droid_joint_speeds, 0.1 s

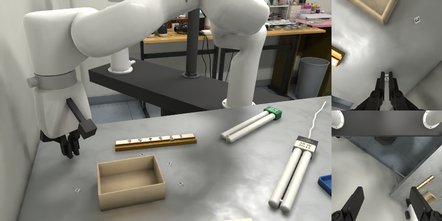R joints 49 -6 5 96 1 90 -127, 320 23 1135, 0 0 -100, 0 100 0, 89. L joints -20 53 49 72 -40 72 115, 704 214 857, 0 0 -100, 100 -9 0, 8. Camera 959 694 1207, -69 -56 -46, -63 78 0

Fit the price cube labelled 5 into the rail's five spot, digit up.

[0.00, 0.00, 0.00, 0.00, 0.00, 0.00, 0.00, 0.00, -0.28, -0.43, 0.02, 0.50, 0.23, -0.12, 0.64, 1.00]
